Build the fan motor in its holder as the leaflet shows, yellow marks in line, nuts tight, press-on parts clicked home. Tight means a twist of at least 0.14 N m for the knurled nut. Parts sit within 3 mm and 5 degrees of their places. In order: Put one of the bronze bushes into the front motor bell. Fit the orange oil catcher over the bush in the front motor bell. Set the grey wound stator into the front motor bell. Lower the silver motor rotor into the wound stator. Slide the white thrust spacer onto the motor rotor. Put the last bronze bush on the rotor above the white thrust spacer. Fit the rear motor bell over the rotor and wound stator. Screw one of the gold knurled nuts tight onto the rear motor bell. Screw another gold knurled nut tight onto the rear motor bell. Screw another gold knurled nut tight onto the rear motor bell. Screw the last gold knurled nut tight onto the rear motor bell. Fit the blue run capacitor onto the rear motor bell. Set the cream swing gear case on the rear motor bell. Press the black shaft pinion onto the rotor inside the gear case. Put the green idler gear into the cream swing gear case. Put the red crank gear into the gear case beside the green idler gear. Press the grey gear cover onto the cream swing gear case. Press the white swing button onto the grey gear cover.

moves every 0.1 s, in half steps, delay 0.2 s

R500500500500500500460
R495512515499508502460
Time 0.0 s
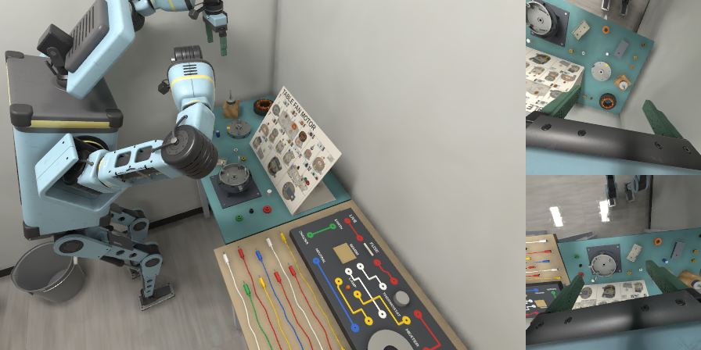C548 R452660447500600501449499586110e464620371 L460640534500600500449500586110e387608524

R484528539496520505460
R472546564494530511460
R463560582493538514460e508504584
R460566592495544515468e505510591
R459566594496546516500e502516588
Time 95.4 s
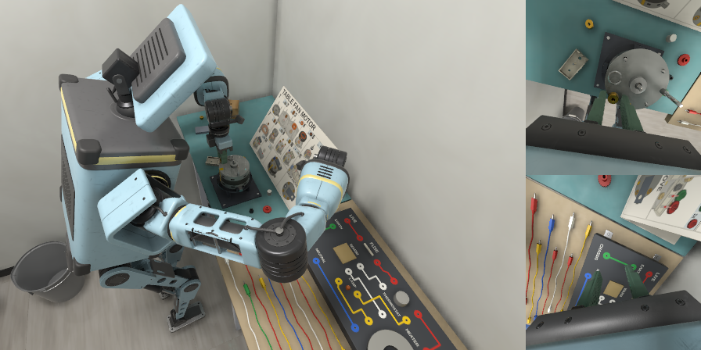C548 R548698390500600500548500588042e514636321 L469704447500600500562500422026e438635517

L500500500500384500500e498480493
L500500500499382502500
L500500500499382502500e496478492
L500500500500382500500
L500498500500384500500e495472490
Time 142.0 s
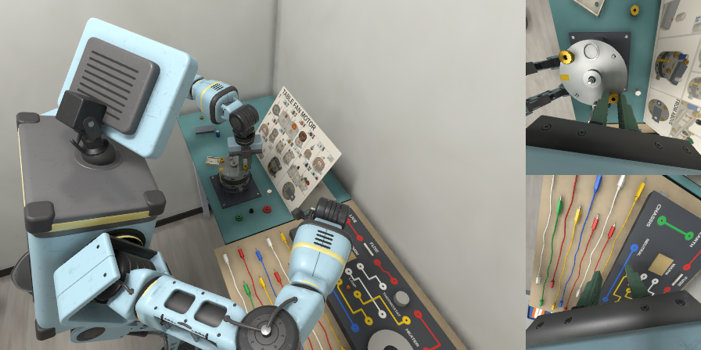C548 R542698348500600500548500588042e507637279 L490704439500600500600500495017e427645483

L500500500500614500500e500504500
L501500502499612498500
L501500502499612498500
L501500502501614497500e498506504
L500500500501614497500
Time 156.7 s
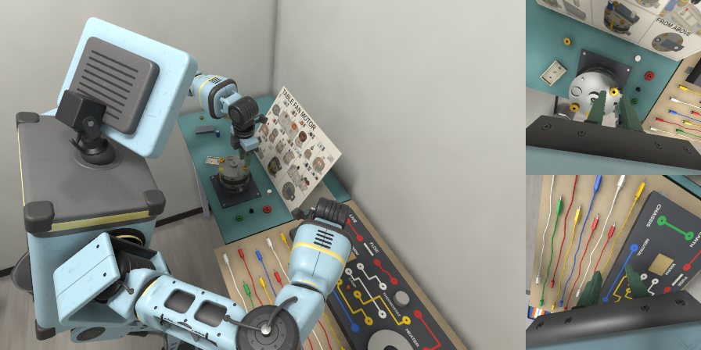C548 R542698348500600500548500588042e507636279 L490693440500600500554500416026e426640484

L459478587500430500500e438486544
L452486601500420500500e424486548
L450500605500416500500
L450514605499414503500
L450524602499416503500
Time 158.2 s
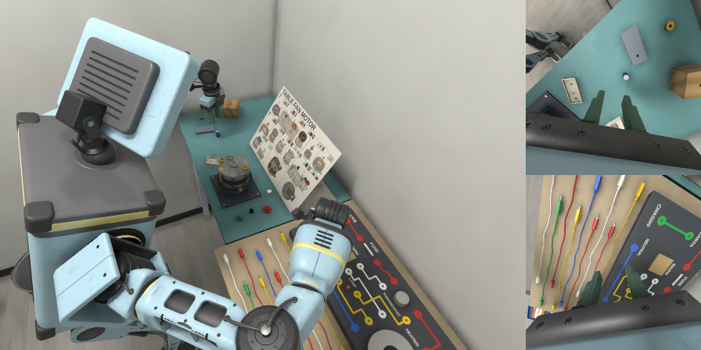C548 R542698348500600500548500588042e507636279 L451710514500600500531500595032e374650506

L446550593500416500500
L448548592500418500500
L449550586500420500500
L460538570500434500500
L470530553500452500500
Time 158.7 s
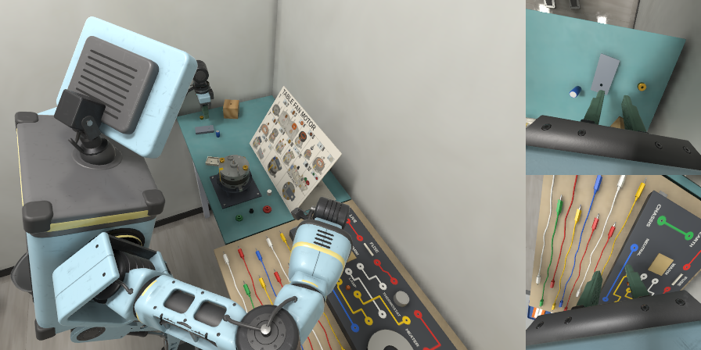C548 R542698348500600500548500588042e507636279 L437724539500600499453501588032e369655506

L486516526500474500500
L497504507
hold
hold
L500518500503502501500
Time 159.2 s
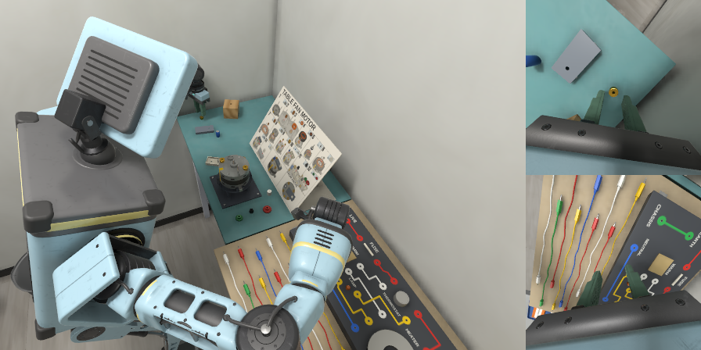C548 R542698348500600500548500588042e507636279 L431729548500600499428501570032e370657506

L500536500
L500534500
L500520500500502500468
L500510500
hold
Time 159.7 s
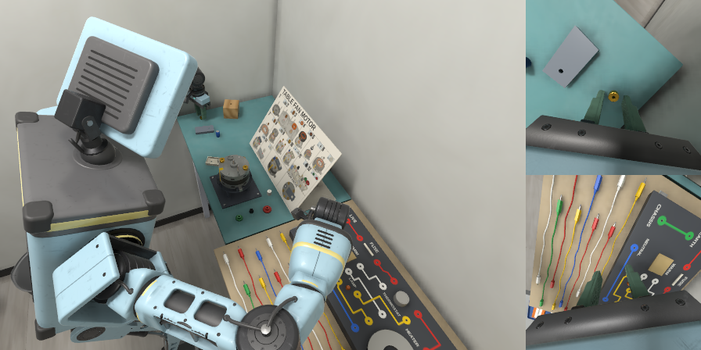C548 R542698348500600500548500588042e507636279 L431735549500600500429499570032e370659506

hold
hold
hold
L503474493499494498500e494484502
L507450486499488498500
L520442461500480500500
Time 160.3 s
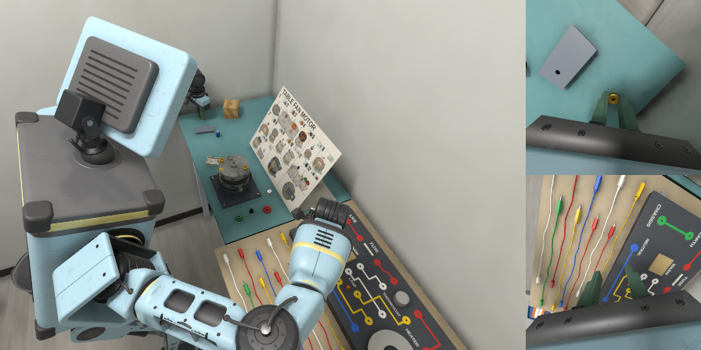C548 R542698348500600500548500588042e507636279 L431735548499600500429499570017e370658506

L533448437500474500500
L544452418500468500500
L551456406498464501500e512480499
L553458403498462501500e522480500
L555456402497462499500e531478499
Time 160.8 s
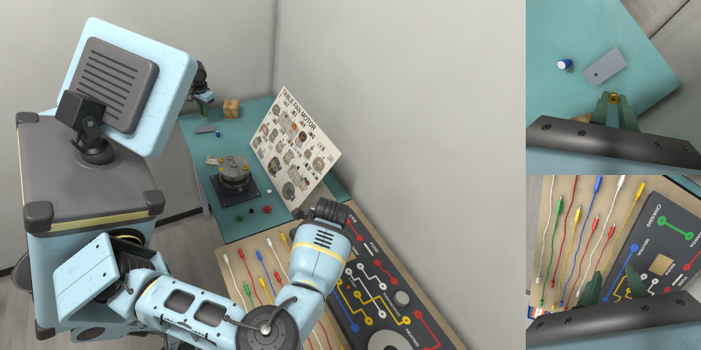C548 R542698348500600500548500588042e507636279 L440721533500600501414500552017e369653506

L552458401497462499500
L553454403499462498500
L552462401498462501500
L554458404498462501500e557476491
L554458404500462500500e563470487
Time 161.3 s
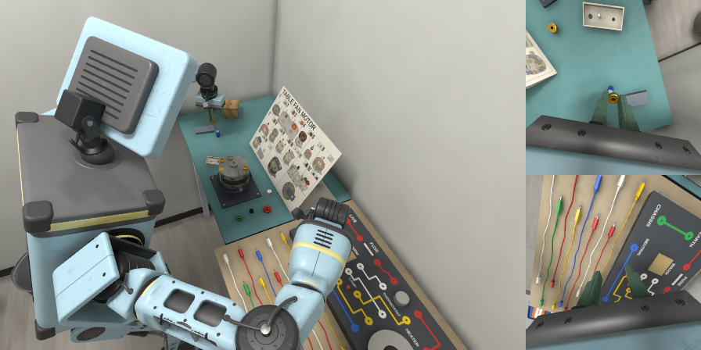C548 R542698348500600500548500588042e507636279 L455709506501600500402501518017e379648505

L553458403500462500500e567468482
L553456403497462499500
L553456403497462499500
L551460404500462500500
L553460405500464500500e576466459
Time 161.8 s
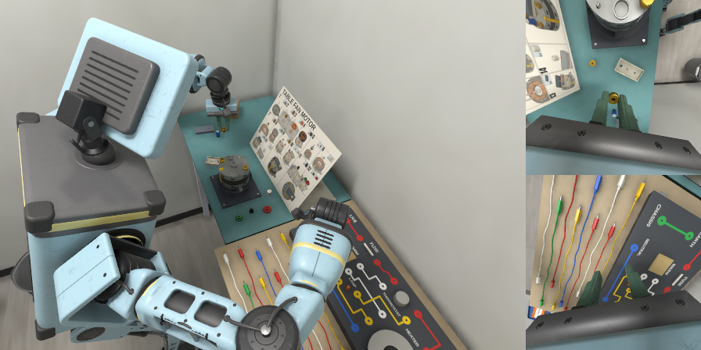C548 R542698348500600500548500588042e507636279 L470697479500600500402500482017e398640500

L548468416499468498500
L539482431499474498500
L525508455500480500500
L514532474498486501500
L507552488
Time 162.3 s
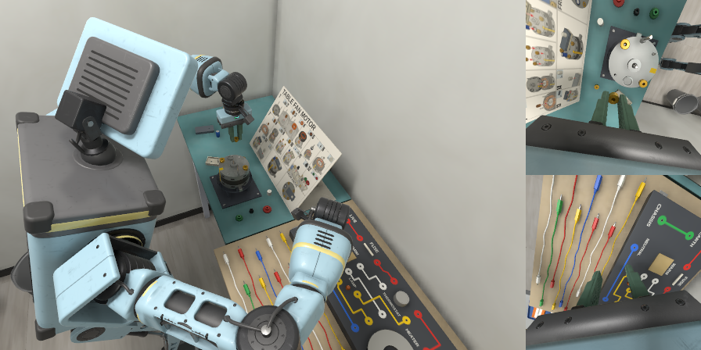C548 R542698348500600500548500588042e507636279 L482689456501600501411501454017e414634490

L503554498499498498500
L500534500
L498510501
hold
hold
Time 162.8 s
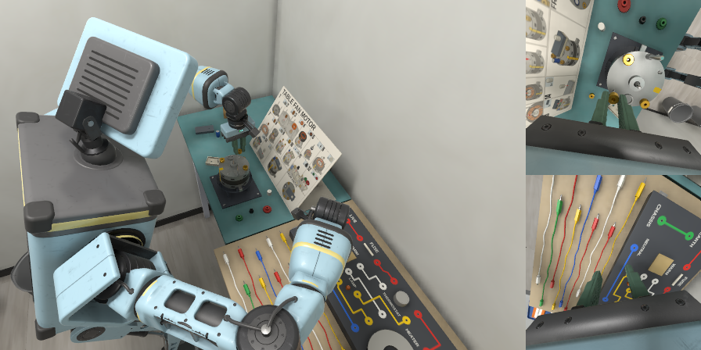C548 R542698348500600500548500588042e507636279 L484700454501600500414501450017e416639491

L498510501501500502500
L498518501e503500498
L498518501
L500512500
L500512500
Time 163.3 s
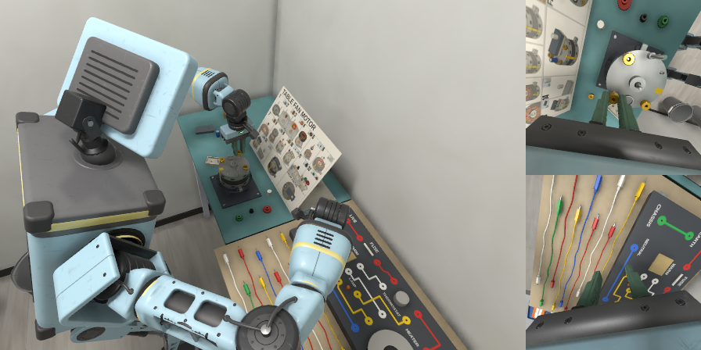C548 R542698348500600500548500588042e507636279 L483702454500600500414500450017e416639491

L500510500
L500506500
hold
hold
L500502500500550500500
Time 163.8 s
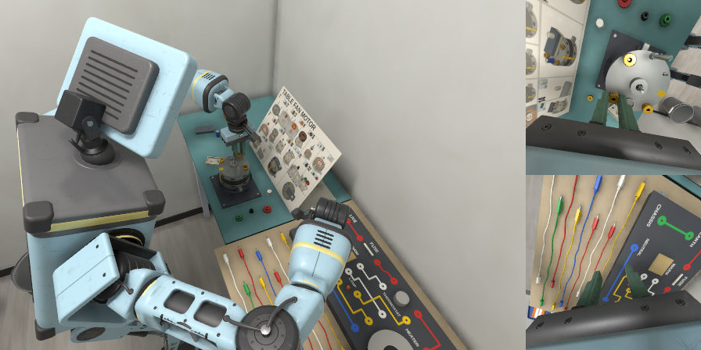C548 R542698348500600500548500588042e507636279 L483704454500600500414500450017e416640491

L500502500500600500500
L500500500500616500500e503510501
L500500500500618500500
L500500500500616500500e500502500
L500500500500614500500
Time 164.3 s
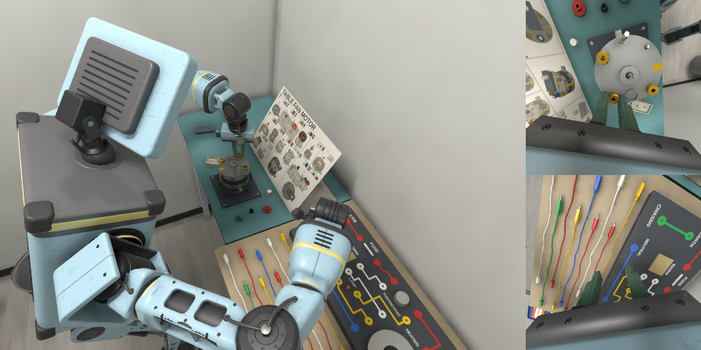C548 R542698348500600500548500588042e507636279 L483704454500600500404500528017e416643491

L500500500500612500500
L500500500500610500500
L500500500502612499500e500502500
L500500500502612499500
L500500500500612500500
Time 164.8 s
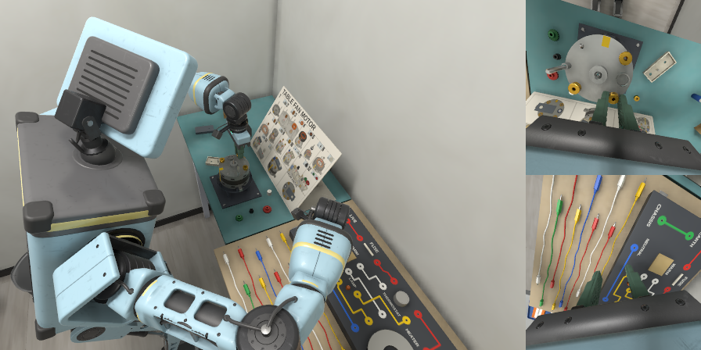C548 R542698348500600500548500588042e507636279 L483704454500600500479500598017e417645491

L498500501500612500500e503508501
L498500501500612500500
L498502501500612500500e498502501
L498502501502610499500
L498502501502612499500
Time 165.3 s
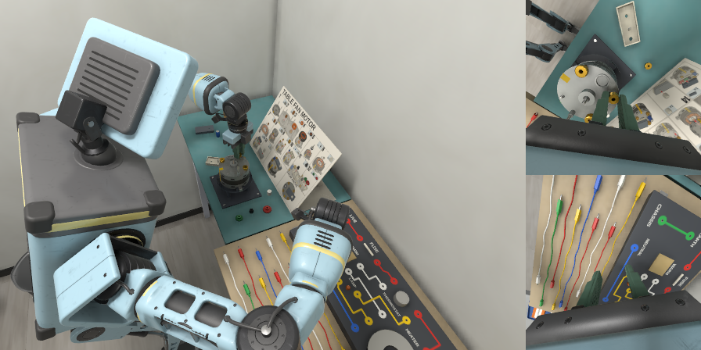C548 R542698348500600500548500588042e507636279 L483704454500600500575500566017e417646492

L500502500501612502500
L500502500501612502500e500500500
L500500500500612500500
L500502500500612500500
L500502500500614500500e498504501
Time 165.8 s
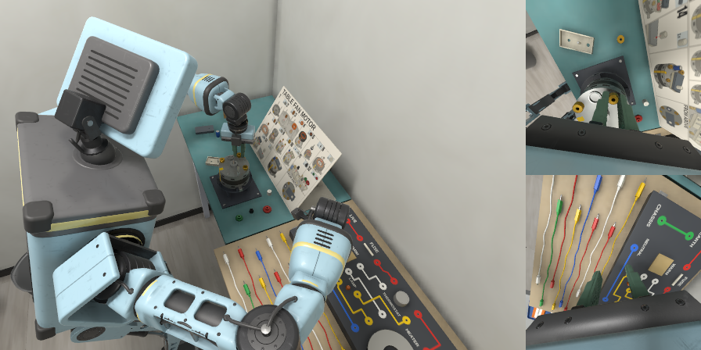C548 R542698348500600500548500588042e507636279 L483704454499600500594501466017e417648492

L500502500500614500500
L500502500500612500500
L498502501500612500500e499506503
L498502501500604500500
L498502501500564500500
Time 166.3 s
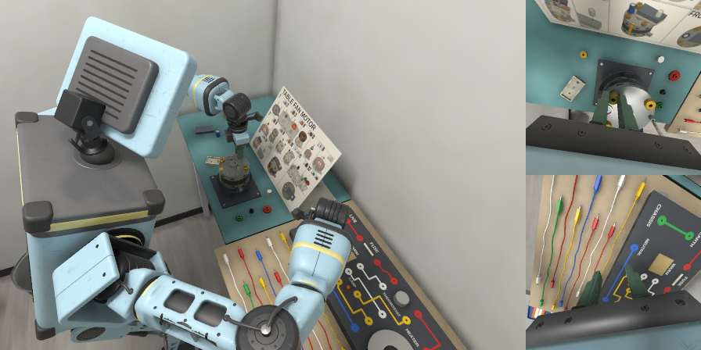C548 R542698348500600500548500588042e507636279 L483704454499600500515500401017e417649492

hold
hold
L498502501500500500500
L498502501500500500510
L498502501500500500509
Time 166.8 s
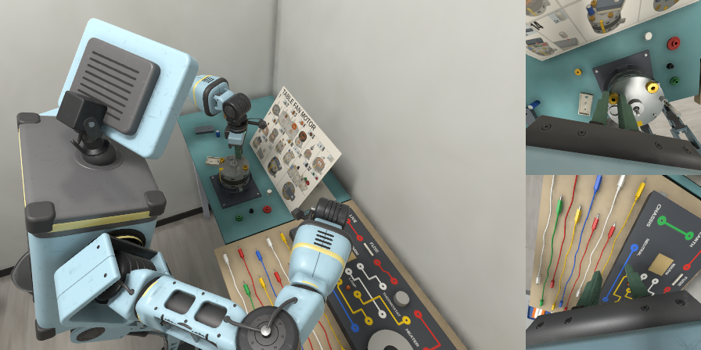C548 R542698348500600500548500588042e507637279 L483704454500600500486500401017e417650492

L500500500
hold
L502498499500492500500
L500498500500450500500e497490499
L500498500500406500500
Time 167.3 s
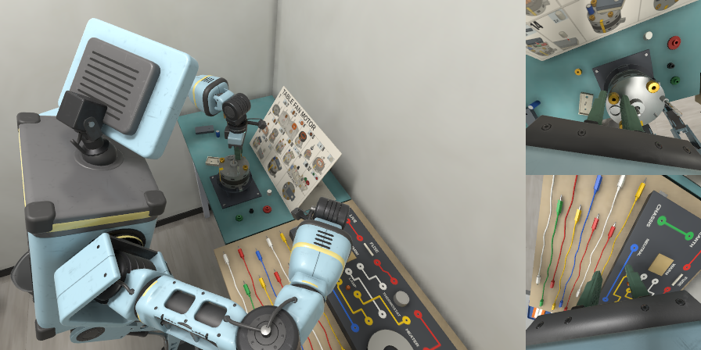C548 R542698348500600500548500588042e507637279 L483704454500600500488500401026e417650492

L500498500500386500500
L500502500498382501500e500496500
L500500500500382500500
L500498500500382500500
L500500500500384500500e500494500
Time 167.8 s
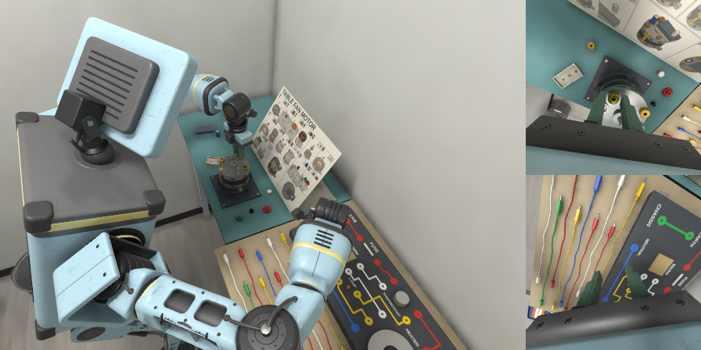C548 R542698348500600500548500588042e507636279 L483704454500600500578500438026e417648492

L501500502500384500500
L500500500500384500500
L499498498500384500500e497488499
L500500500498382501500
L502500499498382501500
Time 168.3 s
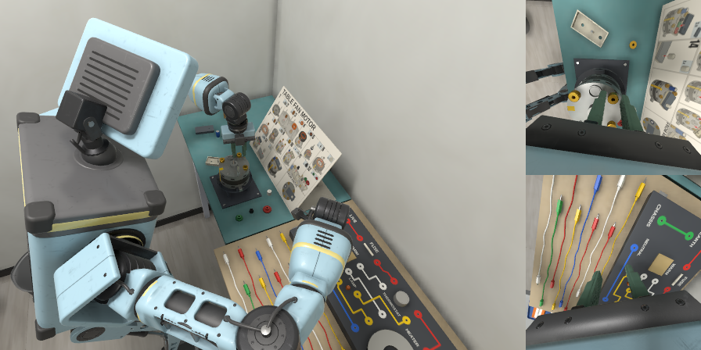C548 R542698348500600500548500588042e507636279 L483704454500600501591500542026e416647492

L500504500500382500500e502496499
L500500500500384500500
L500498500500384500500e497488499
L500498500500382500500
L500500500500382500500
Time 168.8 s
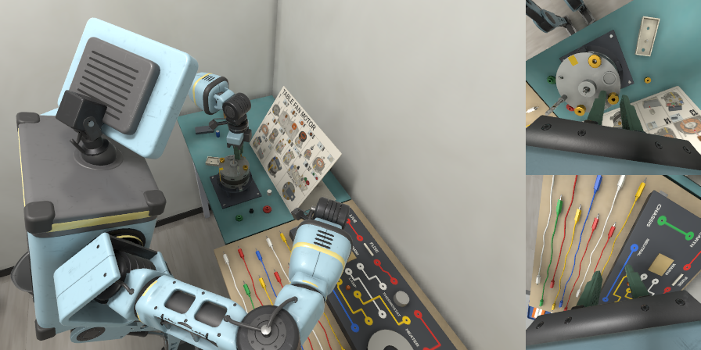C548 R542698348500600500548500588042e507636279 L483704454500600500502500600026e417645492

L500504500498382501500e502496499
L500500500500384500500
L500498500500382500500e499488498
L500498500500382500500
L500500500500384500500
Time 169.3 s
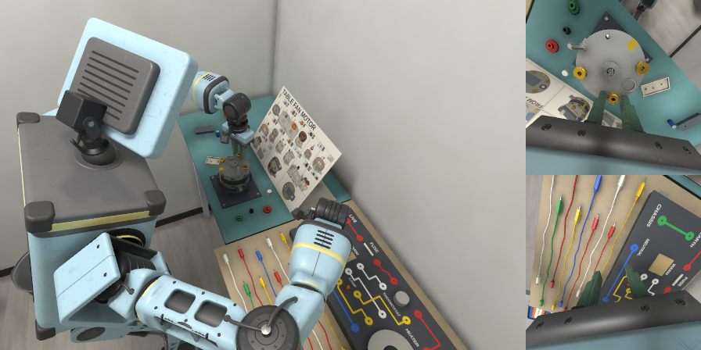C548 R542698348500600500548500588042e507636279 L483704454499600500411499545026e417643491

L500502500500384500500e499488498
L500500500499392498474
L499500498500432500500
L500500500
hold
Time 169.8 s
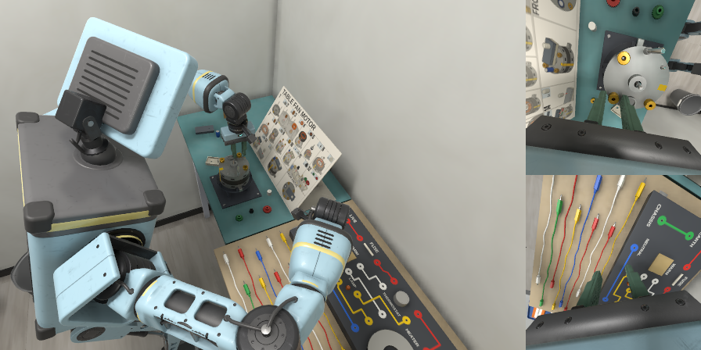C548 R542698348500600500548500588042e507636279 L483704454499600500411500454026e417640491

L500500500500500500500
L500500500
hold
hold
L500500500500508500500
L500500500500550500500
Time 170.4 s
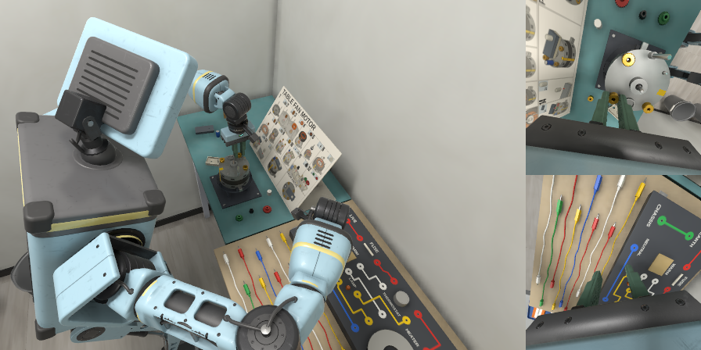C548 R542698348500600500548500588042e507636279 L483704454499600500412500452017e417640491

L500500500500594500500e501508502
L500500500500612500500
L500500500500616500500e497504502
L500500500500616500500
L500500500500614500500
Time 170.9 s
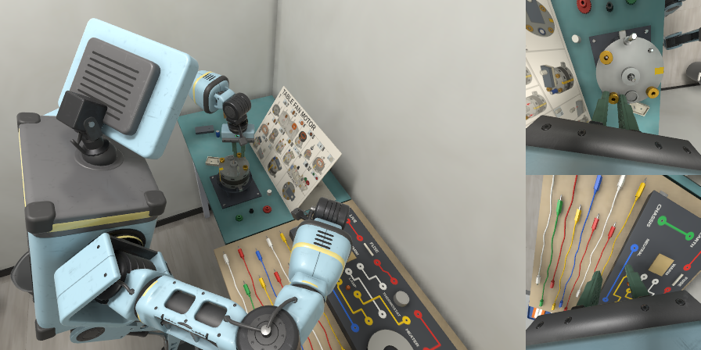C548 R542698348500600500548500588042e507636279 L483704454499600501402499520017e417642491

L500500500500612500500e501510502
L500500500500612500500
L500500500500612500500e497504502
L500500500500612500500
L500500500500612500500
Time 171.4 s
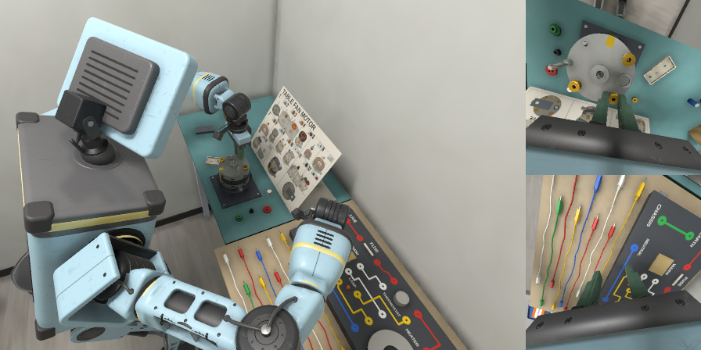C548 R542698348500600500548500588042e507636279 L483704454500600500472500596017e417645491

L500500500500612500500e503508501
L500500500500612500500
L500500500500612500500e500502500
L500500500500612500500
L500500500500612500500
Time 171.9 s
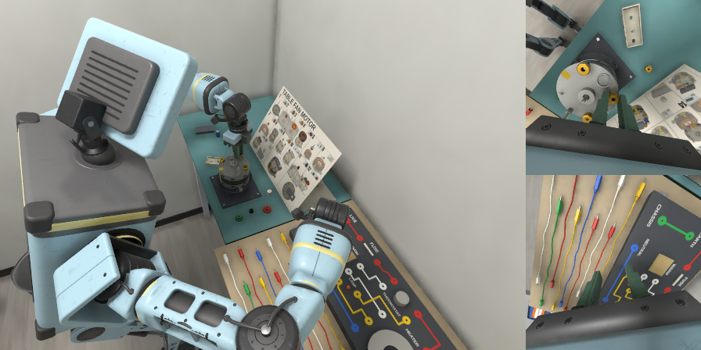C548 R542698348500600500548500588042e507636279 L483704454500600500570500571017e417646492

L500500500500612500500e498502501
L500500500500614500500
L500500500502612499500
L500500500502612499500e498502501
L500500500500612500500
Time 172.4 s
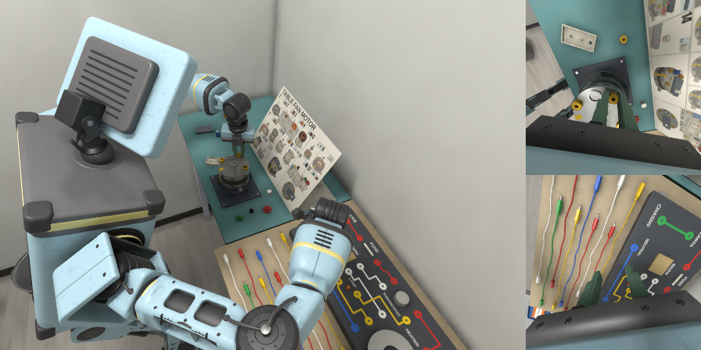C548 R542698348500600500548500588042e507636279 L483704454499600500596501473017e417648492

L500500500500614500500
L500500500500610500500e498502501
L500500500500612500500
L500500500500604500500
L500500500500566500500
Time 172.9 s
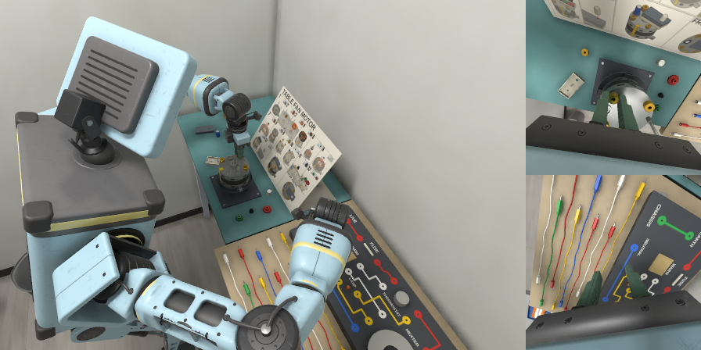C548 R542698348500600500548500588042e507636279 L483704454500600500523500403017e417649492

L500500500500522500500
hold
hold
L500500500500500500510
L500500500500500500509
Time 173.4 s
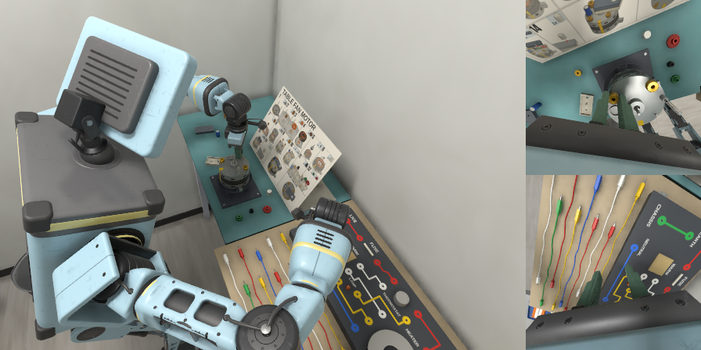C548 R542698348500600500548500588042e507636279 L483704454499600500483500401017e417650492

hold
hold
L500500500500474500500
L500500500500430500500e498492501
L500500500500400500500
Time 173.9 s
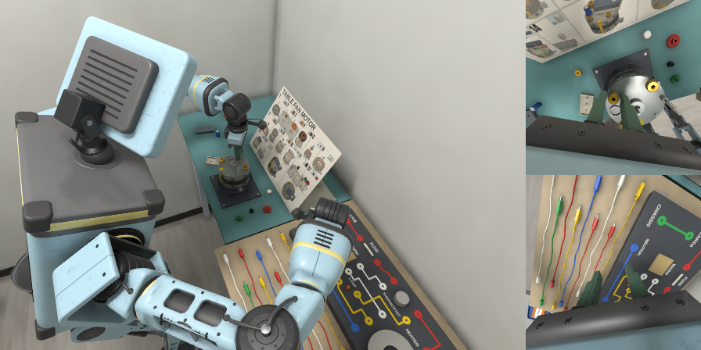C548 R542698348500600500548500588042e507636279 L483704454499600500491500400026e417650492

L500500500500390500500
L500500500500388500500e500494500
L500500500500386500500
L500500500500386500500
L500500500500388500500e502494499
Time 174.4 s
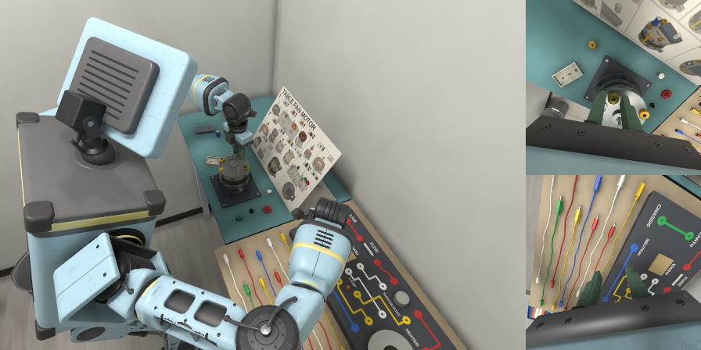C548 R542698348500600500548500588042e507636279 L483704454500600500580501440026e417648492

L500500500500388500500
L500500500500388500500e497490499
L500500500500390500500
L500500500500388500500
L500502500498386501500e500496500
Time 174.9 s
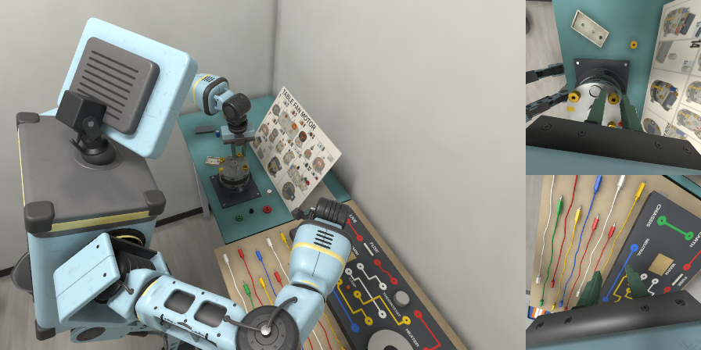C548 R542698348500600500548500588042e507636279 L483704454500600501591500541026e417646492

L500498500499388498500
L500500500500388500500
L500500500500388500500e499490498
L500500500498388501500
L500500500500388500500
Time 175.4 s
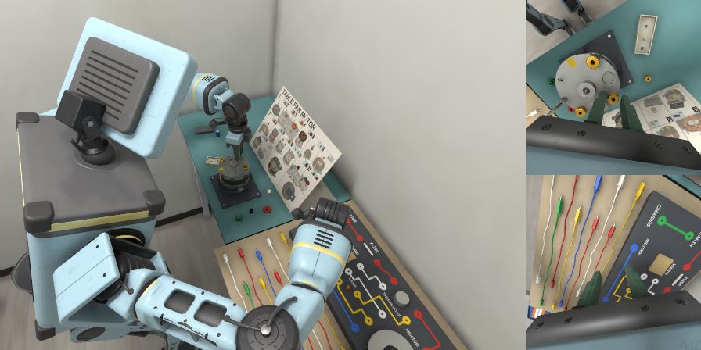C548 R542698348500600500548500588042e507636279 L483704454500600501508499600026e417645492

L500504500500388500500e500494500
L500500500500390500500
L500498500500388500500
L500498500500386500500e499488498
L500500500500384500500
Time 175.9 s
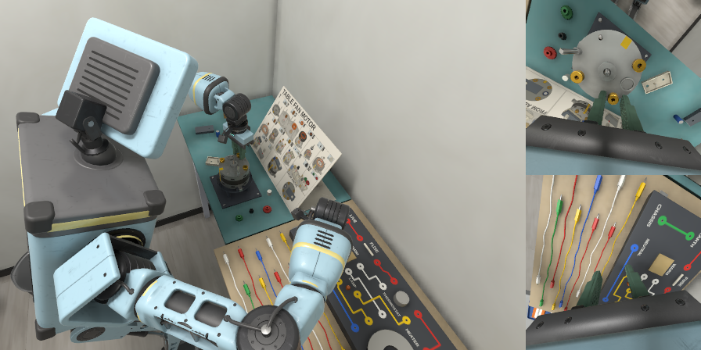C548 R542698348500600500548500588042e507636279 L483704454500600501417499555026e417644491

L500500500499382498500
L500500500499382498500e499488498
L500500500500410500474
L500500500500458500500
hold
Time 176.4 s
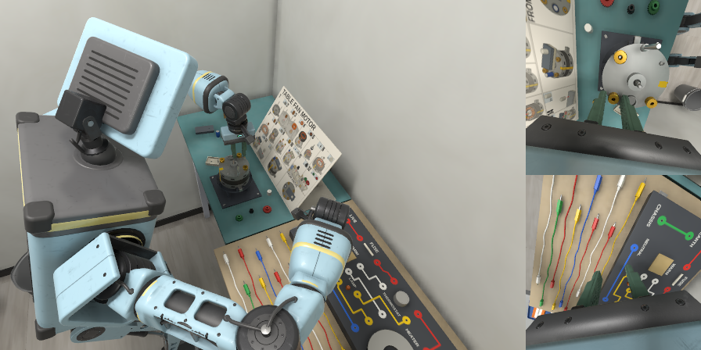C548 R542698348500600500548500588042e507636279 L483704454500600501410500456018e417641491

L500500500
L500500500500526500500
L500500500500574500500
L500500500500608500500e503510501
L500500500500618500500
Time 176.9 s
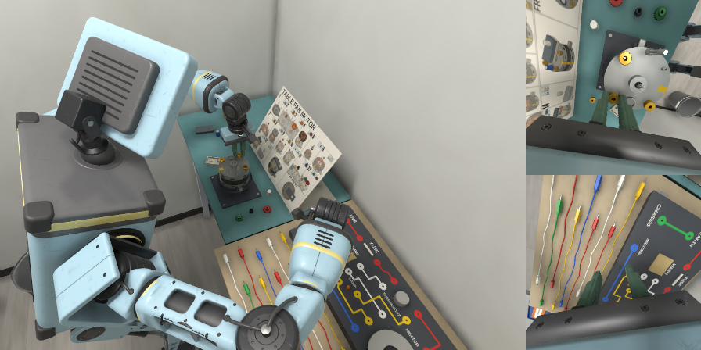C548 R542698348500600500548500588042e507636279 L483704454500600500403500476017e416642491

L500500500500616500500e498504501
L499500498500616500500
L499500498500618500500
L499500498500618500500e501508502
L500500500500616500500
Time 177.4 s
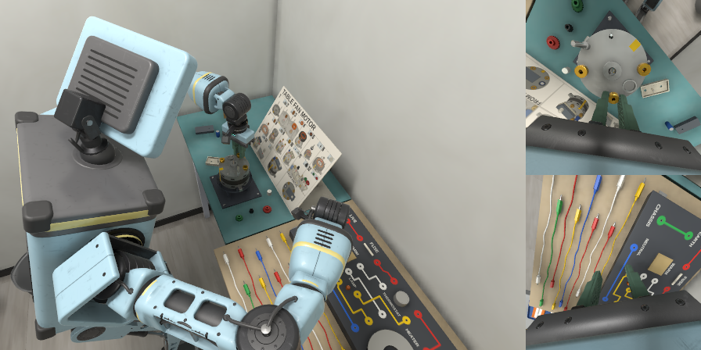C548 R542698348500600500548500588042e507636279 L483704454500600500436500577017e417644491

L500500500500614500500
L498500501500612500500e500504500
L498500501500612500500
L498500501502612499500
L498500501502612499500e498502501
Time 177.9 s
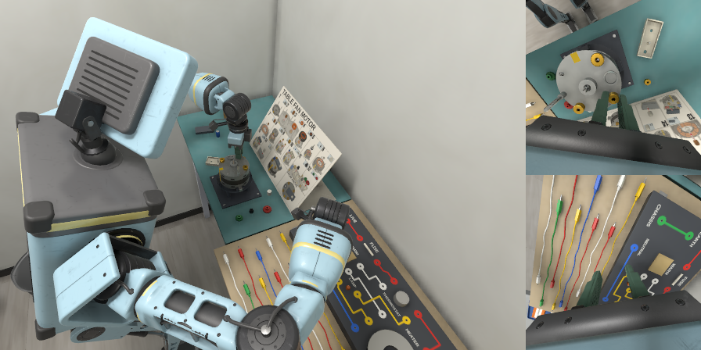C548 R542698348500600500548500588042e507636279 L483704454500600500538500592017e417646492

L498500501500610500500
L498502501500612500500
L498502501502614499500e503506501
L499502503502612499500
L499502503500612500500e500502500
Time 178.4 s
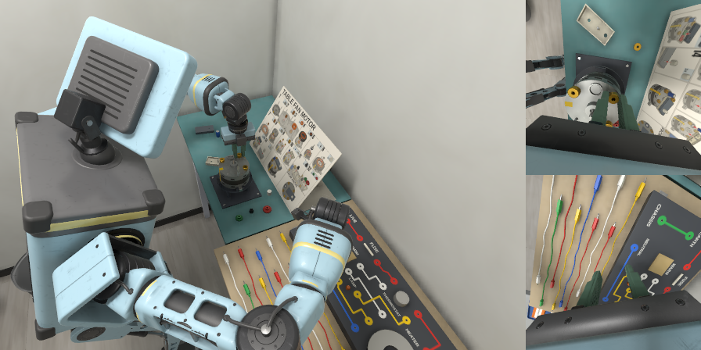C548 R542698348500600500548500588042e507636279 L483704454500600500599500511017e417648492

L501502502500612500500
L501502502502612499500
L501502502502610499500e498500501
L501502502500612500500
L501502502500614500500
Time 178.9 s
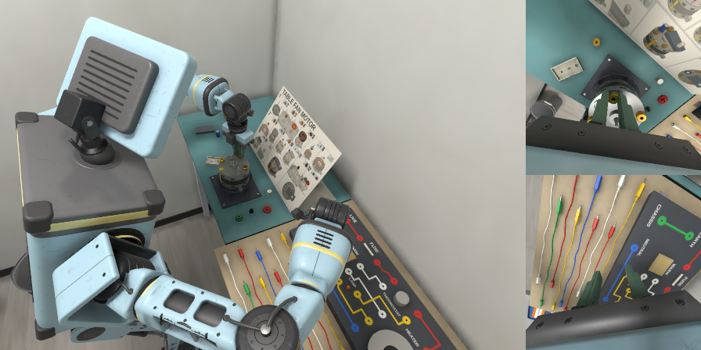C548 R542698348500600500548500588042e507636279 L483704454500600500558501419017e417649492

L501502502500610500500
L501502502500578500500e498500501
L501502502500532500500
hold
hold
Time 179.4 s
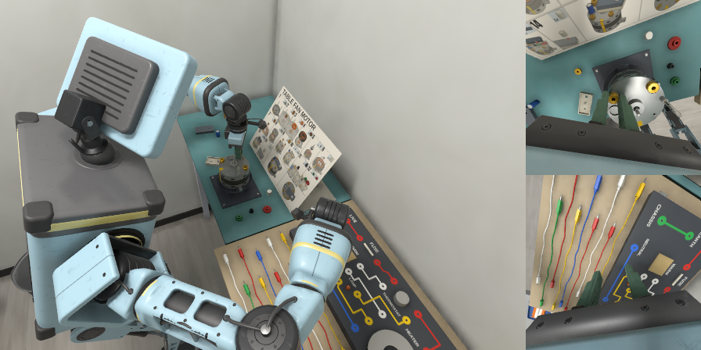C548 R542698348500600500548500588042e507636279 L483705454499600500484500401017e417649492

L501502502500500500510
L501502502500500500508
hold
hold
L501498497499486498500
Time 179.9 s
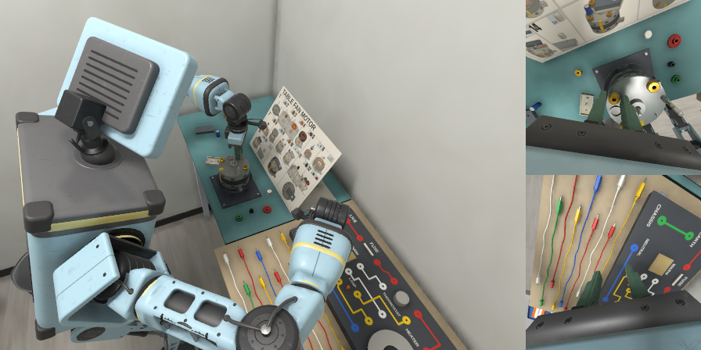C548 R542698348500600500548500588042e507636279 L483705454499600500484500401025e417649492

L501498497500444500500
L500500500500404500500
L500502500500390500500e498494501
L500500500500388500500
L500498500500388500500
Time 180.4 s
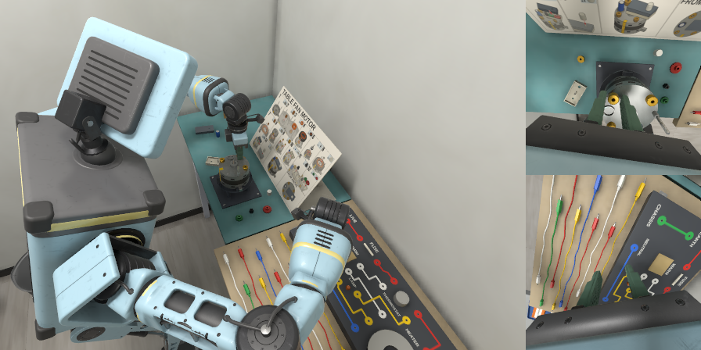C548 R542698348500600500548500588042e507636279 L483705454500600500543500410025e417649492

L500498500500388500500e497490499
L500502500500388500500
L500500500500388500500
L500502500498388501500e500496500
L500498500500388500500
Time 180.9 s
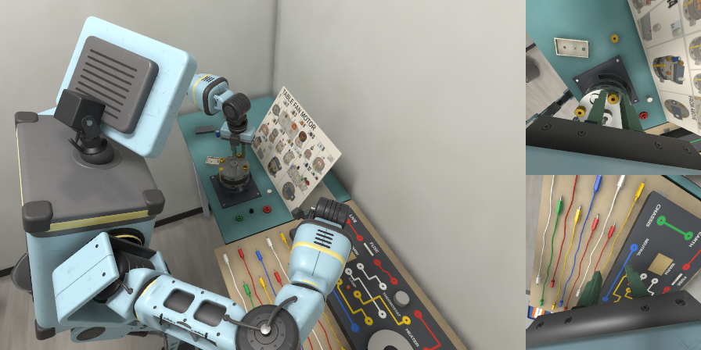C548 R542698348500600500548500588042e507636279 L483705454500600500600500494025e417648492

L500500500500388500500
L500500500500388500500e500494500
L500500500498388501500
L499500498498388501500e502494499
L500500500500388500500
